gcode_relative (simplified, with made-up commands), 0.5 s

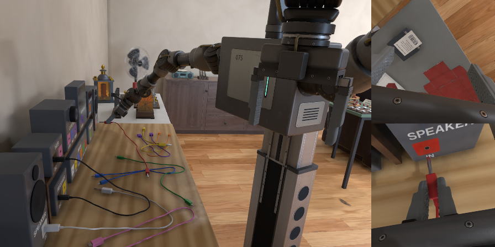R 364 -869 50, 63 -24 -73, -35 -94 0, 14. L 414 397 414, 0 0 -100, -34 94 0, 110. Base. Camera 768 669 534, -49 -82 -29, -86 50 6

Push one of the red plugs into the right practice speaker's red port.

T1 G91 G1 X7.5 Y-3.1 Z-0.8 A-0.5 B-0.4 C-0.5 S0.0
